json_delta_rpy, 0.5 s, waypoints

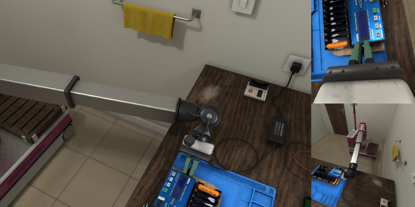R 50 -1227 813, -79 0 -61, 0 100 -1, 9. Camera -360 -1309 1568, 61 30 -73, 44 -90 0

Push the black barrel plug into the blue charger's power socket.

{"arm": {"position": {"x": -10.4, "y": -0.3, "z": -2.3}, "rotation": {"roll": 0.0, "pitch": 0.3, "yaw": -0.1}, "grip": 0.00}}
